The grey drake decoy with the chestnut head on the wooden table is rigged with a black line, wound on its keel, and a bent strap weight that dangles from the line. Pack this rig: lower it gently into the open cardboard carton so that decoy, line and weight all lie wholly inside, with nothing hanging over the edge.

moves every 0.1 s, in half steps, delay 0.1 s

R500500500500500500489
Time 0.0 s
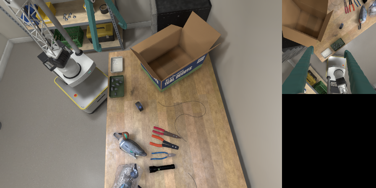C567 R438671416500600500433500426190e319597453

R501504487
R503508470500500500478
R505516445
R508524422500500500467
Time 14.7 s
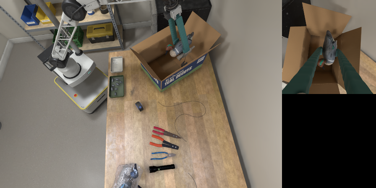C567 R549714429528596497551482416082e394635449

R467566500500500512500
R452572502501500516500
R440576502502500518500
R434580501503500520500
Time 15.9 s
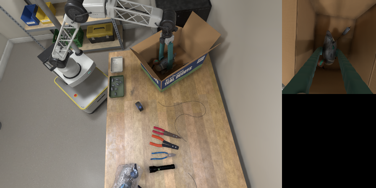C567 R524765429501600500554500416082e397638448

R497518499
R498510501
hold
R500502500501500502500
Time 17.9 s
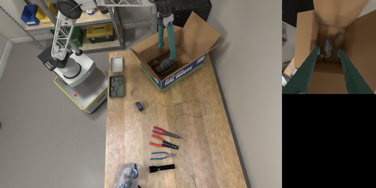C567 R525724429510600499553494416115e389632449

R517396501496500479500
R522396501496500479500
R524394501497500480500
R531402500498500482500
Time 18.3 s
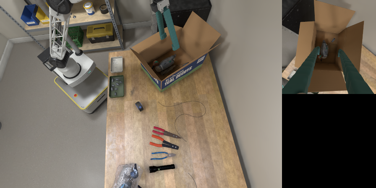C567 R529701430524597496552484416115e379624451

R533408500499500484500
R529426501
R522452501500500496500
R512480500
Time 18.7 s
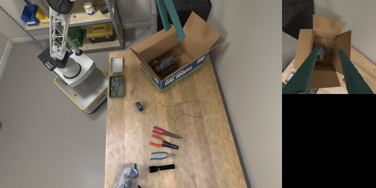C567 R535683430533594496550479416115e379624451

R503492501
R500500500
hold
hold
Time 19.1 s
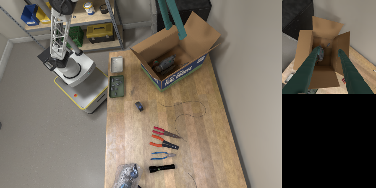C567 R536681430533594495550478416115e381626451

hold
hold
hold
hold
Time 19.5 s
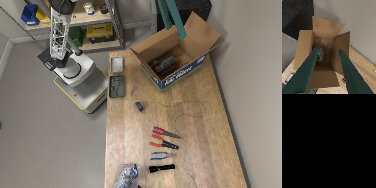C567 R536681430533594496550478416115e381625451

hold
hold
hold
hold
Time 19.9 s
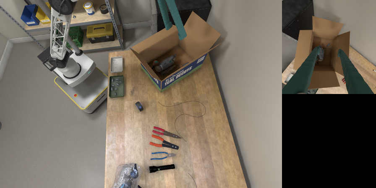C567 R536681430533594496550478416115e381625451

done
